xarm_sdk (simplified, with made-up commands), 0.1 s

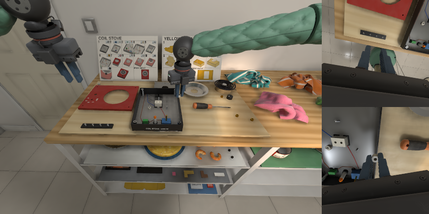R 656 -78 113, 0 -1 -100, 30 -95 1, 14. L 528 302 264, 14 0 -99, 0 -100 0, 23. Base. Camera 146 4 475, 75 1 -66, 2 -100 0
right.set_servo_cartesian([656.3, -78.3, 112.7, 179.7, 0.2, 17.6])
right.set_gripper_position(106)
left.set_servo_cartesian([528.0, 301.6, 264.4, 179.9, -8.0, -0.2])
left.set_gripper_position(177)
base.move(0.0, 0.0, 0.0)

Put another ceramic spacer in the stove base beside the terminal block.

right.set_servo_cartesian([645.8, -31.2, 111.3, 180.1, 0.1, 19.6])
right.set_gripper_position(0)
left.set_servo_cartesian([528.1, 301.6, 264.0, 179.9, -8.0, -0.3])
